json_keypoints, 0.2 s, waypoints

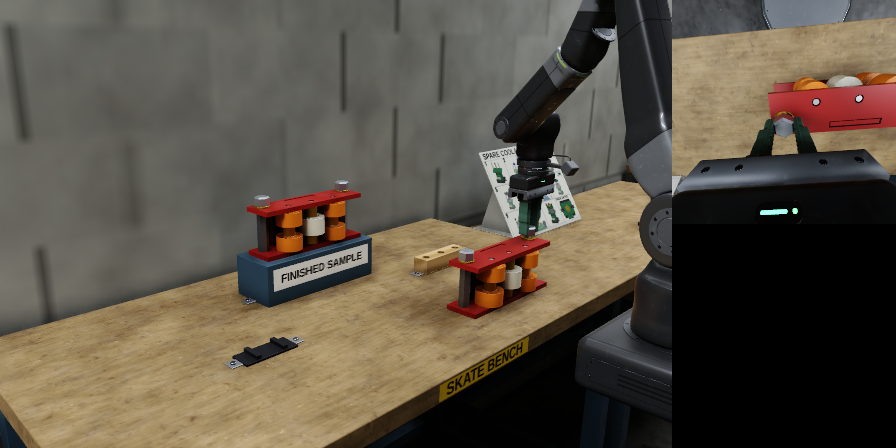R 441 -164 130, 0 0 -100, -1 100 0, 28. Base. Camera -263 1031 504, 72 -64 -26, -67 -74 -1
{"arm": {"points": [441.2, -164.3, 249.9, 441.3, -188.1, 129.9, 440.7, -140.4, 129.9]}, "base": [0.0, 0.0, 0.000]}

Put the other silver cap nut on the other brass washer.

{"arm": {"points": [441.5, -164.8, 249.0, 441.3, -174.8, 129.0, 441.2, -154.8, 129.0]}}
